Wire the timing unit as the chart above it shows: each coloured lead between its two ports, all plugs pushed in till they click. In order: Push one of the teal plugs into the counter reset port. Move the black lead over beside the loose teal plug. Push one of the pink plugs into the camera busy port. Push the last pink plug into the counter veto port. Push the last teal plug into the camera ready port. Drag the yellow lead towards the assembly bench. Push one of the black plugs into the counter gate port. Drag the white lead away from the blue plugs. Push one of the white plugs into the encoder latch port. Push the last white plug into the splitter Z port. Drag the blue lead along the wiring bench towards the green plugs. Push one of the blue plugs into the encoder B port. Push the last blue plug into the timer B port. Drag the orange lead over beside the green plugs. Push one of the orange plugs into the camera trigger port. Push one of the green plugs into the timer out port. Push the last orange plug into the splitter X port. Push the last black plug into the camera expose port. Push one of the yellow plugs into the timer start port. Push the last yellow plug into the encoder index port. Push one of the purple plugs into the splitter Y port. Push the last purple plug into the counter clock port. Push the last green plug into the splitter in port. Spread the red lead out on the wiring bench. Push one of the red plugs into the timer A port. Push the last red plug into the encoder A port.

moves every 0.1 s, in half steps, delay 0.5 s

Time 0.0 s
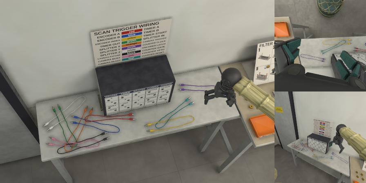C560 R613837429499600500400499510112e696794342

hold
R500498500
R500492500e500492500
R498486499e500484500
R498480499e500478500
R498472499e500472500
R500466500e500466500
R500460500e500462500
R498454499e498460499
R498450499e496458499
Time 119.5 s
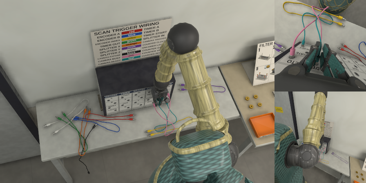C560 R541890458499600502404499474011e549716430

hold
hold
hold
hold
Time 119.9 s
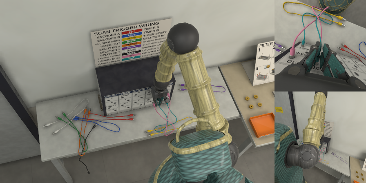C560 R541890458499600502404499474011e549716430

hold
hold
hold
hold
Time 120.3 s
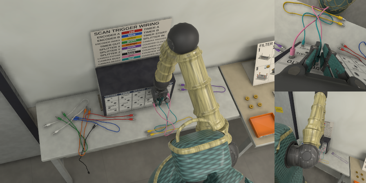C560 R541890458499600502404499474011e549716430

hold
hold
hold
hold
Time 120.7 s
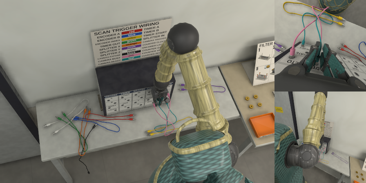C560 R541890458499600502404499474011e549716430

hold
hold
hold
hold
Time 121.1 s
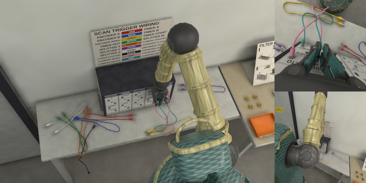C560 R541890458499600502404499474011e549716430

hold
hold
hold
hold
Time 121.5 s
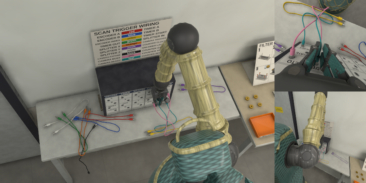C560 R541890458499600502404499474011e549716430

hold
hold
hold
hold
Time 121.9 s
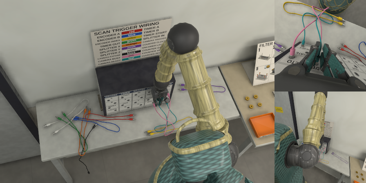C560 R541890458499600502404499474011e549716430

hold
hold
hold
hold
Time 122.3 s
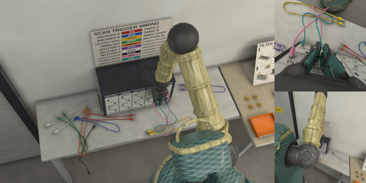C560 R541890458499600502404499474011e549716430

hold
hold
hold
hold
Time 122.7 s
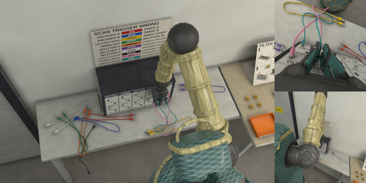C560 R541890458499600502404499474011e549716430

hold
hold
hold
hold
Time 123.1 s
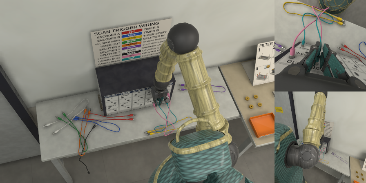C560 R541890458499600502404499474011e549716430

hold
hold
hold
hold
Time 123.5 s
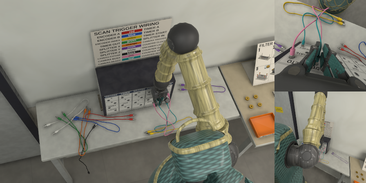C560 R541890458499600502404499474011e549716430

hold
hold
hold
hold
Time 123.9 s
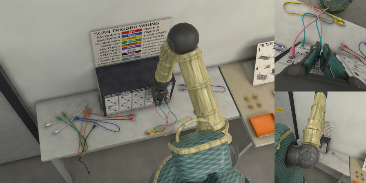C560 R541890458499600502404499474011e549716430

hold
hold
hold
R496500507
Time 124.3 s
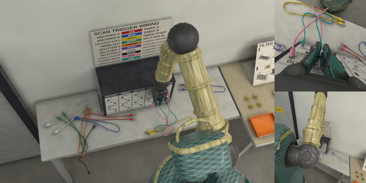C560 R541890458499600502404499474011e549716430

R497500503502500501510
hold
hold
hold
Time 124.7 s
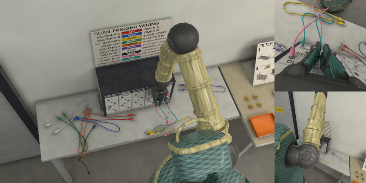C560 R541890458499600502404499474011e549716430

R500498500
R502490494
R504480489
R506468479
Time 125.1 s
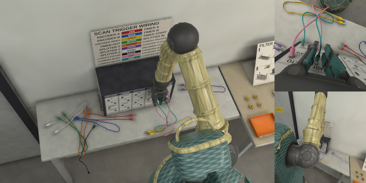C560 R541891458498600503403499474021e549716430

R516456476500498500500
R542444479498490499500
R570440490496478499513
R587458510494456498500e568468489
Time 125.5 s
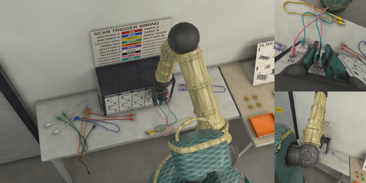C560 R542889457498600503404499474021e549714428

R591482530493434496500e566490516
R585498543492424493500e560504531
R580504547492424491500e548512534
R575508548493424489500e535516536
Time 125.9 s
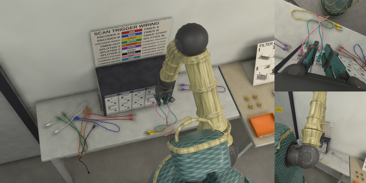C560 R548879453498600502405499468021e554707421

R571514549495422488500
R565524549497422489500
R559532547499424489500
R551542539501424490500
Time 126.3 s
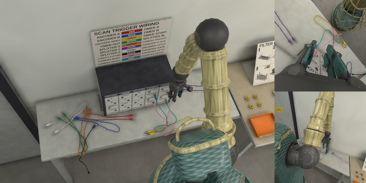C560 R570875461503600496437499422034e574704425

R544550522502422488500
R539556489504422489500
R534560452505424491500
R529558419506434494500
